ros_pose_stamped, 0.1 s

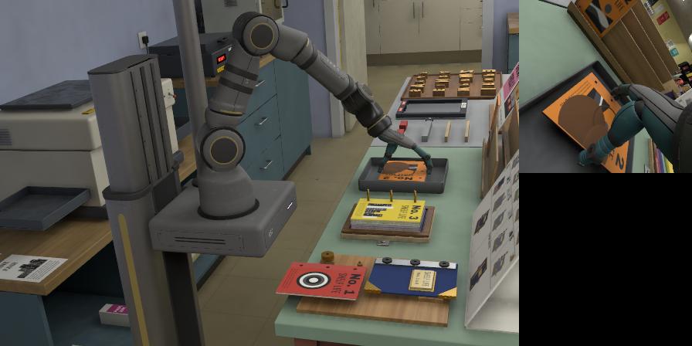R 446 220 23, 1 -7 -100, 100 -1 1, 81, tips 12 -17 99, 18 101 97, 3 101 99. Base. Camera 635 -1274 588, -34 88 -34, 94 32 -10
pose: {position: {x: 0.4463, y: 0.2203, z: 0.0232}, orientation: {x: 0.710, y: 0.704, z: -0.020, w: 0.027}}
gripper: {position: 0.0806}
thumb: {thumb_x: 0.0120, thumb_y: -0.0174, thumb_z: 0.0989}
index: {index_x: 0.0180, index_y: 0.1010, index_z: 0.0965}
middle: {middle_x: 0.0033, middle_y: 0.1007, middle_z: 0.0986}
base: {forward: 0.0000, left: 0.0000, turn_left: 0.000}

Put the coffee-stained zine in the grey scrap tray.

pose: {position: {x: 0.4464, y: 0.2202, z: 0.0127}, orientation: {x: 0.710, y: 0.704, z: -0.020, w: 0.027}}
thumb: {thumb_x: 0.0126, thumb_y: -0.0142, thumb_z: 0.1008}
index: {index_x: 0.0180, index_y: 0.0997, index_z: 0.0972}
middle: {middle_x: 0.0034, middle_y: 0.0979, middle_z: 0.0995}
base: {forward: 0.0000, left: 0.0001, turn_left: 0.000}
